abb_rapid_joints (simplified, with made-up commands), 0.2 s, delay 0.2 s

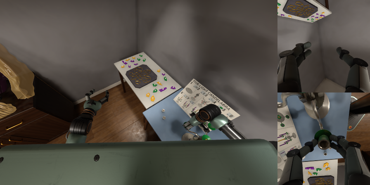R joints -30 48 123 41 -85 -95, 276 -367 994, -3 0 -100, -48 88 2, 32, tips 0 -25 146, 12 24 147, -12 24 146. L joints -36 12 136 0 -24 -90, 451 243 1176, 96 -8 -25, 13 98 17, 68, tips 0 43 146, 12 -41 147, -12 -42 147. Torso joints 935. Base. Camera 120 -2 1683, 54 -1 -84, -2 -100 0
T_ROB_R: MoveAbsJ [-30.1,48.4,123.1,41.4,-85.1,-94.6], v10, fine, tool0;
T_ROB_R: g_MoveTo 32.1;
T_ROB_R: Set_thumb [0.0,-25.2,145.6];
T_ROB_R: Set_index [11.5,24.0,146.8];
T_ROB_R: Set_middle [-11.5,24.0,146.2];
T_ROB_L: MoveAbsJ [-35.8,12.4,136.1,0.1,-24.5,-90.1], v10, fine, tool0;
T_ROB_L: g_MoveTo 67.6;
T_ROB_L: Set_thumb [0.0,43.2,145.6];
T_ROB_L: Set_index [11.5,-41.1,146.8];
T_ROB_L: Set_middle [-11.5,-41.8,147.0];
Set_torso [935.0];
Set_base [0.0,0.0,0.0];

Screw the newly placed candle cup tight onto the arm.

T_ROB_R: MoveAbsJ [-30.5,48.5,123.3,41.2,-84.5,-93.5], v10, fine, tool0;
T_ROB_R: g_MoveTo 20.7;
T_ROB_R: Set_thumb [0.0,-20.7,145.6];
T_ROB_R: Set_index [11.5,16.1,146.9];
T_ROB_R: Set_middle [-11.5,18.0,147.1];
T_ROB_L: MoveAbsJ [-35.8,12.4,136.1,0.1,-24.5,-90.0], v10, fine, tool0;
T_ROB_L: g_MoveTo 67.8;
T_ROB_L: Set_thumb [0.0,43.5,145.5];
T_ROB_L: Set_index [11.5,-41.4,146.9];
T_ROB_L: Set_middle [-11.5,-42.1,147.0];
Set_base [0.0,0.1,0.0];
